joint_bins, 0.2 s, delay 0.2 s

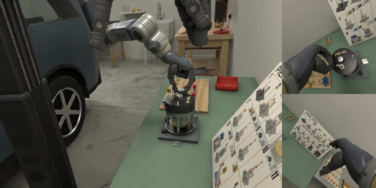R joints 93 49 -53 120 60 -100 1, 368 -392 1248, 0 0 -100, 100 0 0, 96, tips 15 -12 123, 21 106 124, 4 106 125, -13 107 122, -28 104 102. L joints 22 16 -69 92 -14 -75 53, 449 23 996, -1 1 -100, -100 -6 1, 16, tips 16 -30 124, 24 -62 125, 6 -60 125, -10 -40 59, -21 -40 53. Torso joints 817. Base. Camera 387 -644 1288, -11 90 -42, 99 8 -8

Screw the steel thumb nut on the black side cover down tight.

128 128 128 128 128 128 128 255 128 128 128 128 128 128 128 128 128 128 128 128 128 128 128 151 154 109 122 206 144 41 5 128 128 127 128 128 128 128 128 128 128 128 128 128 128 128 128 128 128 128
